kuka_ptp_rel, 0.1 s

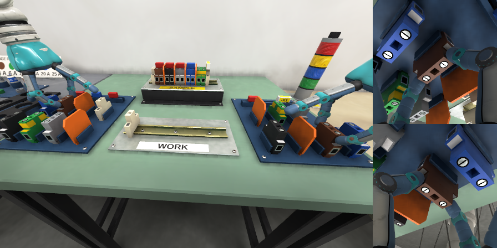R joints 98 68 -113 118 -77 44 54, 397 -232 49, -1 24 -97, -100 -6 -1, 37, tips 0 -25 124, 96 0 108, 0 26 124, -96 0 108. L joints 77 80 -90 102 -78 63 37, 447 371 50, 1 -15 -99, 100 6 0, 37, tips 0 25 123, 94 0 110, 0 -25 122, -96 0 108. Torso joints 453. Base. Head 7 36. Camera 163 11 205, 80 10 -59, 13 -99 0

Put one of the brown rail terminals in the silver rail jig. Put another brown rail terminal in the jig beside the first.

R: PTP_REL {A1 0.24, A2 0.23, A3 0.12, A4 0.16, A5 0.23, A6 0.27, A7 -0.07}
R: GRIP(19.8)
R: SET_thumb({thumb_x 0.0, thumb_y 11.2, thumb_z -6.8})
R: SET_index({index_x -2.8, index_y 0.0, index_z 1.8})
R: SET_middle({middle_x 0.0, middle_y -16.3, middle_z -10.7})
R: SET_ring({ring_x 2.8, ring_y 0.0, ring_z 1.8})
L: PTP_REL {A1 0.16, A2 0.17, A3 0.08, A4 0.17, A5 0.09, A6 0.19, A7 0.05}
L: GRIP(18.4)
L: SET_thumb({thumb_x 0.0, thumb_y -8.9, thumb_z -8.5})
L: SET_index({index_x -2.7, index_y 0.0, index_z 2.6})
L: SET_middle({middle_x 0.0, middle_y 10.8, middle_z -14.0})
L: SET_ring({ring_x 1.3, ring_y 0.0, ring_z 0.9})
